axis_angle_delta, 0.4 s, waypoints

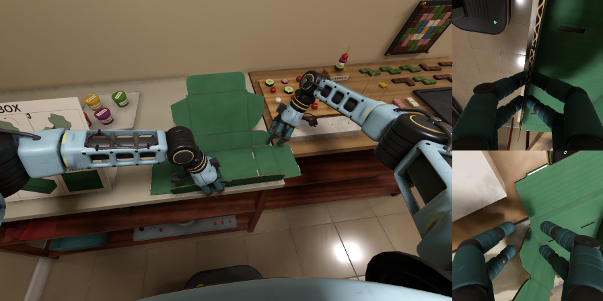R 561 -251 43, -11 39 -91, -92 31 25, 32, tips 18 -24 131, 19 24 131, -19 24 131, -19 -24 131. L 394 -13 45, -1 -32 -95, 99 12 -5, 0, tips 18 9 128, 19 -4 129, -19 -10 128, -19 3 129. Base. Head -7 55. Camera 124 -10 605, 57 -7 -82, -13 -99 0

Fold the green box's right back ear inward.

right position: -3.1 2.0 -0.2; rotation: 0.91 -0.11 -0.40 2.1; gripper: 3.3; thumb: 0.0 0.0 0.0; index: 0.0 0.0 0.0; middle: 0.0 0.0 0.0; ring: 0.0 0.0 0.0
left position: 0.1 0.0 -1.0; rotation: 0.61 0.62 0.50 0.8; gripper: 0.0; thumb: 0.0 -1.8 -1.0; index: 0.0 3.0 -2.3; middle: 0.0 2.9 -1.9; ring: 0.0 -3.1 -2.4
base: 0.0 0.0 0.0
